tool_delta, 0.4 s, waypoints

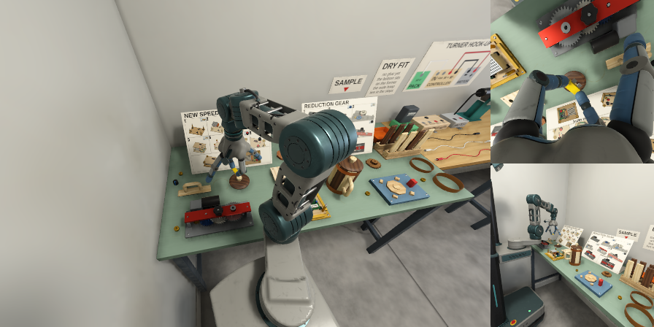R -38 519 478, 0 100 0, -53 -1 85, 25, tips 0 -22 157, 111 0 148, 0 22 157, -112 0 148. Base. Camera 698, 0 71 70, 100 0 0

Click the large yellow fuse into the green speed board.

R438450506500500551485t500503499i500500500m500496498r500500500 B500500500
